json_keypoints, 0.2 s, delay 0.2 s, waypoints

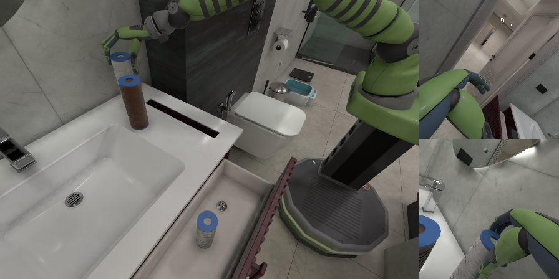R 570 -1002 1016, 26 -33 -91, 56 -71 42, 65, tips 14 -2 146, 23 79 144, 6 78 144. L 529 6 1168, 39 -86 -31, -91 -41 -2, 118, tips 15 27 141, 23 -110 144, 6 -110 144. Camera 976 -419 1359, -60 -32 -73, -54 84 7
{"right": {"points": [538.9, -962.0, 1124.9, 546.1, -971.7, 998.1, 594.3, -1032.3, 1034.3], "thumb": [13.9, -2.0, 146.0], "index": [23.2, 78.8, 143.7], "middle": [6.2, 78.2, 143.8]}, "left": {"points": [482.0, 109.9, 1206.2, 466.0, -22.0, 1167.1, 592.1, 34.3, 1169.7], "thumb": [15.1, 27.5, 140.9], "index": [23.2, -110.2, 143.8], "middle": [6.1, -110.3, 143.7]}}

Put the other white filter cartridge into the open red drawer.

{"right": {"points": [520.9, -879.3, 1165.2, 532.4, -893.8, 1041.6, 572.2, -943.1, 1070.8], "thumb": [14.9, 17.0, 148.6], "index": [21.3, 62.7, 140.2], "middle": [6.2, 69.5, 141.7]}, "left": {"points": [481.1, 110.0, 1206.2, 465.1, -21.8, 1167.2, 591.2, 34.4, 1169.9]}}
